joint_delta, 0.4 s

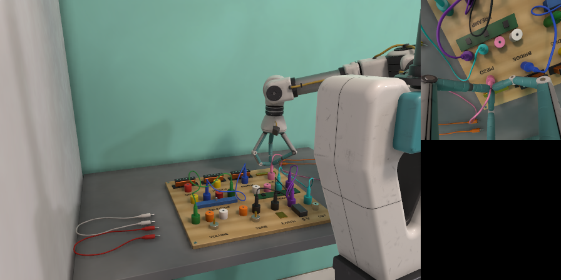R joints 98 43 -107 96 92 -76 22, 630 -237 43, 0 0 -100, 87 49 0, 4, tips 0 -8 164, 9 5 167, -5 4 166. Torso joints 335. Base. Camera -262 416 516, 86 -40 -31, -43 -90 -1

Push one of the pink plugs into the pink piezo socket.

R486502496494493508495526t500521485i469482476m528483477 B500500500
